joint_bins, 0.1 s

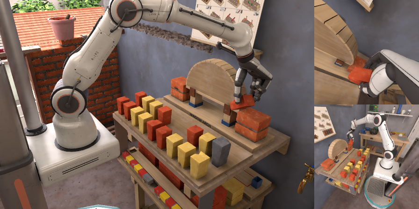R joints 25 30 79 -8 50 -32, 703 -267 233, -18 -3 -98, 97 -18 -17, 50, tips 22 30 176, 33 101 178, 9 101 178, -14 61 79, -31 60 72. Torso joints 538. Base. Camera -155 -823 709, 52 72 -46, 81 -58 -1

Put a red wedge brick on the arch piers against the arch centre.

135 139 114 145 138 112 65 128 128 128 128 128 128 128 128 128 128 128 128 128 128 128 128 128 128 128
